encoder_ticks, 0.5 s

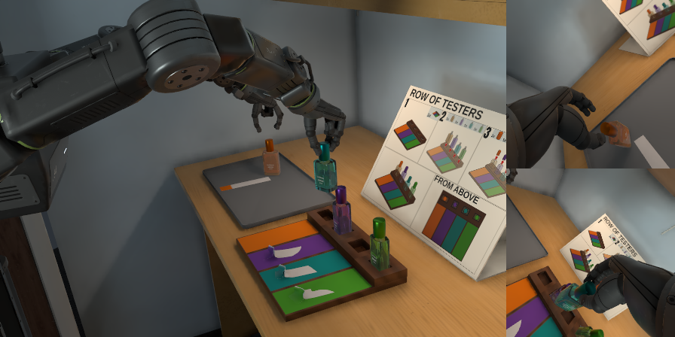R joints 113 16 -125 83 88 -37 49, 620 -4 239, 1 1 -100, 90 44 1, 16, tips 13 25 104, 20 55 105, 5 53 105, -9 35 47, -18 35 43. L joints 102 65 -122 82 78 -36 32, 596 441 151, 0 0 -100, -100 -10 0, 39, tips 13 -14 104, 20 -65 105, 5 -66 106, -8 -33 56, -18 -33 50. Torso joints 751. Base. Camera 344 -901 604, 13 91 -39, 97 -19 -12
3339,2226,629,2996,3046,1629,2602,16,13,25,104,20,55,105,5,53,105,-9,35,47,-18,35,43,3209,2790,655,2979,2938,1641,2414,39,13,-14,104,20,-65,105,5,-66,106,-8,-33,56,-18,-33,50,751,0,0,2048

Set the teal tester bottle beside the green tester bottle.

3312,2211,619,2905,2980,1521,2809,1,13,38,100,19,48,104,5,46,102,-9,35,47,-18,35,43,3209,2790,655,2979,2939,1641,2413,39,12,-13,105,20,-65,105,5,-66,105,-8,-33,56,-18,-33,50,751,0,0,2048
